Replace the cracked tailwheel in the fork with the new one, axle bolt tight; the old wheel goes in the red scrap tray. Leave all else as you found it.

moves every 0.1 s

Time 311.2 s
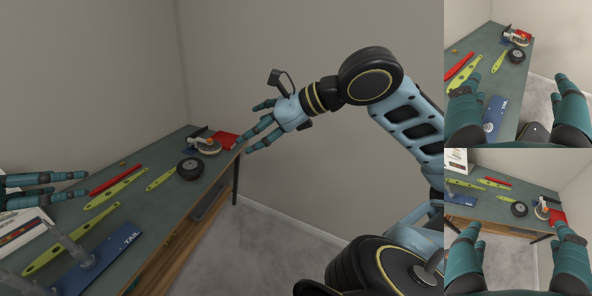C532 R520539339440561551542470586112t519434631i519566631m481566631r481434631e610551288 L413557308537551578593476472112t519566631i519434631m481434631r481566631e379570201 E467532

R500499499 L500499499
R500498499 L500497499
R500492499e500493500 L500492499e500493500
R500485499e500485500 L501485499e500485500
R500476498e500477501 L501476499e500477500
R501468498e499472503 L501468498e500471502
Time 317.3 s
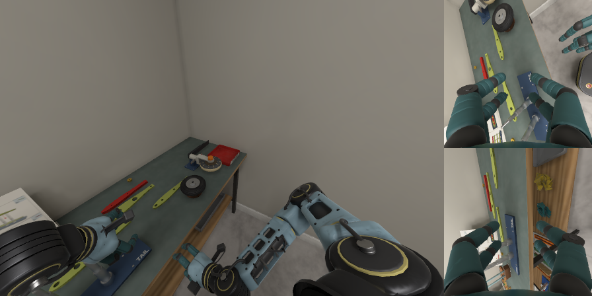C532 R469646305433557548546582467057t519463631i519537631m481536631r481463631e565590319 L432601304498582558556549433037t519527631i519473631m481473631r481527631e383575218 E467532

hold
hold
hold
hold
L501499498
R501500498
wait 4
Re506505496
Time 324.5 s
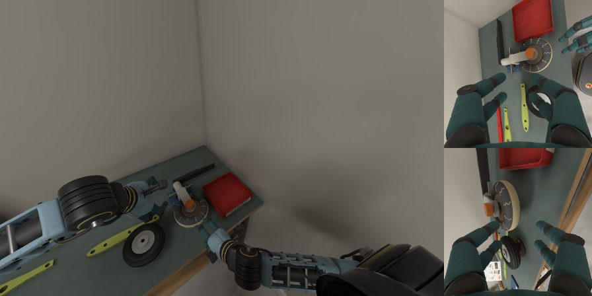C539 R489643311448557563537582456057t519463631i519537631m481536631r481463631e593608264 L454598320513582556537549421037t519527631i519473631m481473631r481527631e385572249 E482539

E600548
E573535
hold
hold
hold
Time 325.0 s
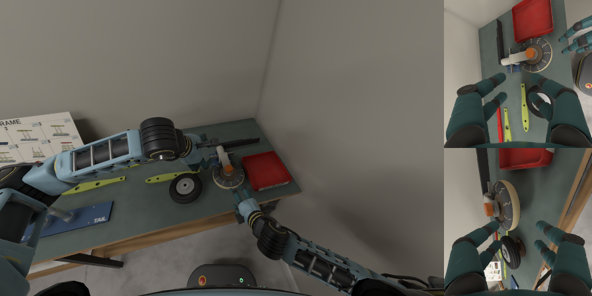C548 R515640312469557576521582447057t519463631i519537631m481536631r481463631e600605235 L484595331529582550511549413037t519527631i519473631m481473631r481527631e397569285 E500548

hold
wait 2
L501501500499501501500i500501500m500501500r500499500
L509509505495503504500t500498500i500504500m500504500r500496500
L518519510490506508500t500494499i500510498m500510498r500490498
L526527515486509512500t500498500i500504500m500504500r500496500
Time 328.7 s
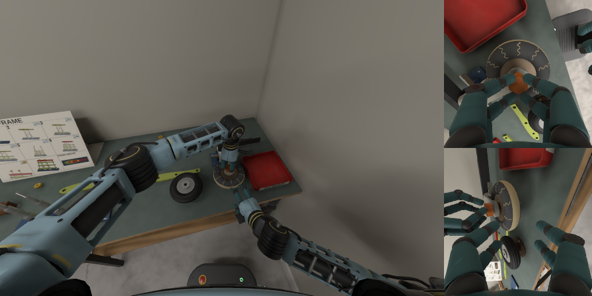C548 R515640312470557576521582447057t519463631i519537631m481536631r481463631e600605235 L508634345500600500472500404009t519514628i519489627m481489627r481511627e446572300 E500548

L499511499t500509503
Li500492502m500493502r500508502
Li500497501r500503501
Lt500495500i500504500m500504500r500496500
Lt500490500
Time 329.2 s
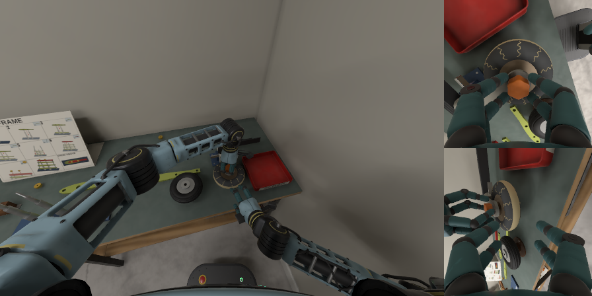C548 R515640312470557576521582447057t519463631i519537631m481536631r481463631e600605235 L508637345500600500472500404029t519523631i519478631m481478631r481522631e446573299 E500548

Lt500495500i500505500m500505500r500495500
Lt500495500i500505500m500505500r500495500
Lt500501500i500504500m500504500r500496500
Li500505500m500504500r500495500
Lt500490496i500513495m500513495r500487495
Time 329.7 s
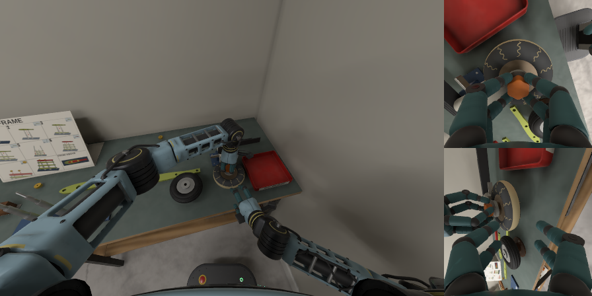C548 R515640312470557576521582447057t519463631i519537631m481536631r481463631e600605235 L508637345500600500472500404017t519517631i519484631m481484631r481516631e446573299 E500548

Lt500481492i500524488m500524488r500476488
Lt500477489i500529483m500528484r500471483
Lt499482491i500526485m500524486r500474485
Lt499486493i500523487m500522488r500476487
Lt499487494i500522488m500521489r500477488
Lm500520489r500478488
Lt499488495
Li500521489m500520490
Lr500478489
Lm500519490
Lr500479489
hold
L500498499
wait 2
L499498499500478500500t498489495i501520490m501518491r501479489
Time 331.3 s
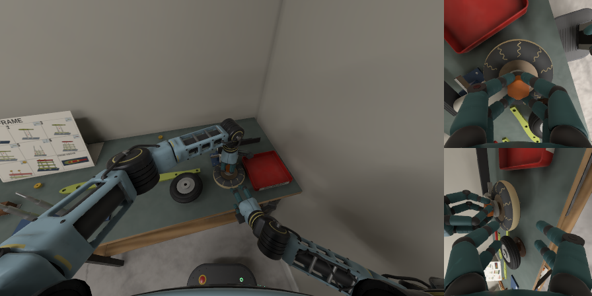C548 R515640312470557576521582447057t519463631i519537631m481536631r481463631e600605235 L508637345500600500473500404008t520512629i519488630m481489629r481513630e447573299 E500548

L499498499500456500500
L499498499500437500500t498487495i501521489m501520490r501478489e502507497
L499498499500428500500t499484493i501524487m501524487r501476486
L500498499500425500500t499481491i501527484m501527484r501472483
L500498499500424500500t499483492i501526485m501525486r501473485
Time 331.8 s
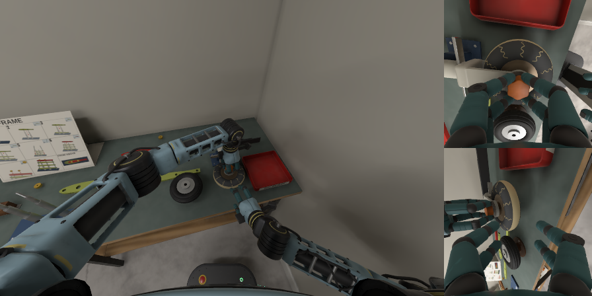C548 R515640312470557576521582447057t519463631i519537631m481536631r481463631e600605235 L508637345500600500543500410007t519512629i519488630m481489629r481512630e447575298 E500548

L500498499501424500500i501526484m501525485r501473483
L500498499501424500500t498483491i501527483m501526484r501472483
L500498499500424500500t498483492i501526484m501525485r501473484e503509496
L500498499500424500500t498484492i501526485m501525486r501473484
L500498499500424500500i501526484m501525485r501473484
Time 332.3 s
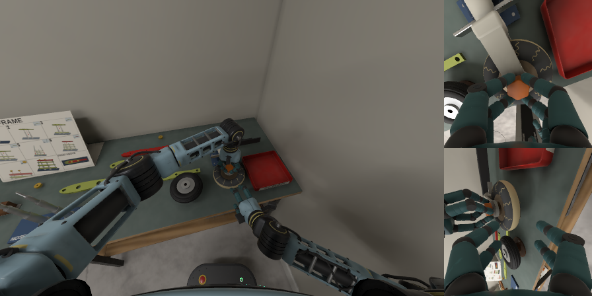C548 R515640312470557576521582447057t519463631i519537631m481536631r481463631e600605235 L508637345500600500599500488007t519512629i519488630m481489629r481512630e448578297 E500548

L500498499500424500500
L500498499500424500500i501526484m501525485r501473484
L500498500500424500500
L500498500500425500500e506509493
L499498500500425500500
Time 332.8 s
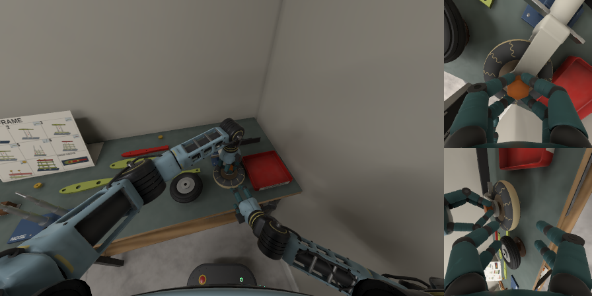C548 R515640312470557576521582447057t519463631i519537631m481536631r481463631e600605235 L508637345500600500564500577007t519512629i519488630m481489629r481512630e449581296 E500548

L499498500500424500500i501526484m501525485r501473484
L499498500500424500500i501527484m501525485r501473484
L499498500500424500500i501527484m501525485r501473484
L499498499500424500500i501527484m501526485r501473484
L499498499500424500500i501527484m501525485r501473484e504503497
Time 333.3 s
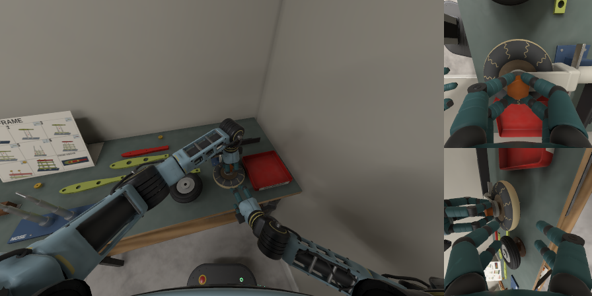C548 R515640312470557576521582447057t519463631i519537631m481536631r481463631e600605235 L508637345500600500470500595007t519512629i519488630m481489629r481512630e451584293 E500548

L499498499500424500500i501527484m501525485r501473484e501501499
L499498499500424500500i501527484m501525485r501473484
L499498499500424500500i501527484m501525485r501473484e501500500
L499498499500424500500i501527483m502525485r501473483e501499500
L499498499500428500500t499488495i501521489m501520490r501479489
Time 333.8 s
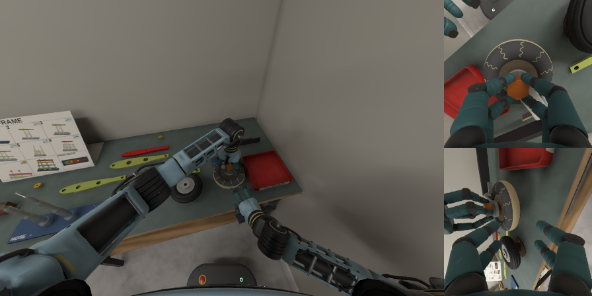C548 R515640312470557576521582447057t519463631i519537631m481536631r481463631e600605235 L508637345500600500403500525007t519512629i519488630m481489629r481512630e452585293 E500548

L499498499500445500500t500496498i500507497m500507497r500493497
L499498499500466500500t500501500i500499500m500499500r500501500
L499498499501483500500t500503500i500497500m500497500r500503500
Lt499505500i500495500m500495500r500505500
Lt499507500i500493500m500492500r500507500
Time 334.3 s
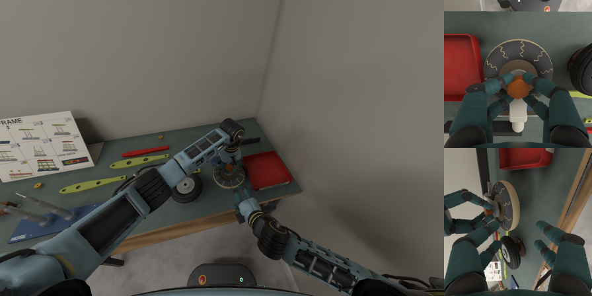C548 R515640312470557576521582447057t519463631i519537631m481536631r481463631e600605235 L508637345500600500403500476015t520515630i519484630m481485630r481516630e452586292 E500548

Lt499508501i500492501m500491501r500508501
Li500494501m500494501r500506501
Lt500502501i500497501m500497501r500502501
hold
Li500501500
L499500498i500501500
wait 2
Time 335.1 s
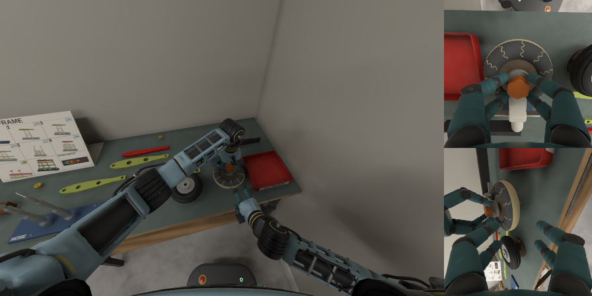C548 R515640312470557576521582447057t519463631i519537631m481536631r481463631e600605235 L508637345500600500403500476028t519522631i519478631m481478631r481522631e452586292 E500548

L499500499
hold
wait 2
L499499499500523500500
L499499499500546500500
L499499499500565500500
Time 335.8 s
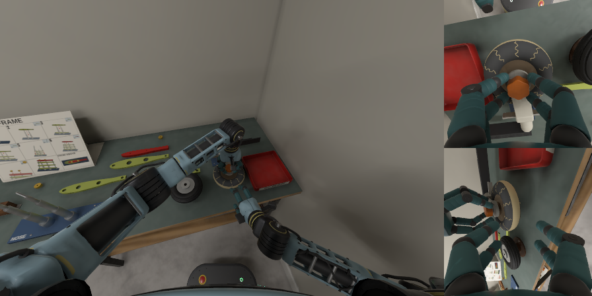C548 R515640312470557576521582447057t519463631i519537631m481536631r481463631e600605235 L508637345500600500400500502028t519522631i519478631m481478631r481522631e451585293 E500548

L499499499500573500500
L499500499500575500500
L499499499500577500500
L499499499500577500500
L498499499500577500500
